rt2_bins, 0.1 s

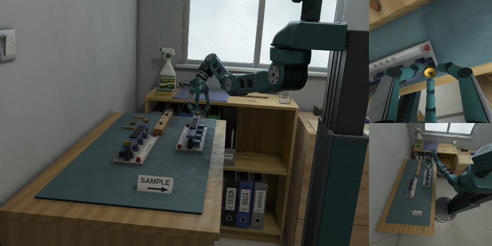R 407 -474 951, 1 1 -100, -77 -64 -1, 34, tips 0 -26 153, 22 12 153, -22 13 152. Base. Camera 278 1351 1409, 10 -96 -27, -99 -12 5

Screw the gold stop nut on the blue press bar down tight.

0 128 128 128 128 128 128 206 128 130 128 126 127 128 129 127 128 128 128 128
